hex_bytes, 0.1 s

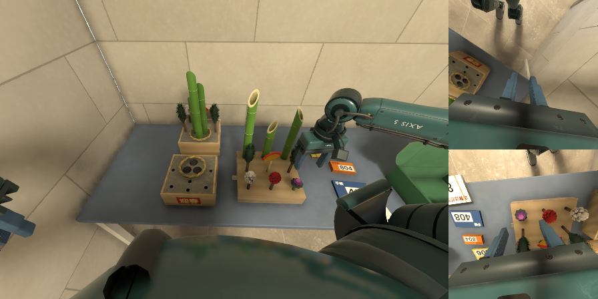R 267 407 330, -1 100 -1, -99 -1 -12, 65. L -350 291 91, 1 100 0, -93 1 -37, 24. Base. Head -22 46. Camera 636, 0 72 70, 100 0 0

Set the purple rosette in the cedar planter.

7D97DA8FA80380885070F800800800800800800C77800800800800800
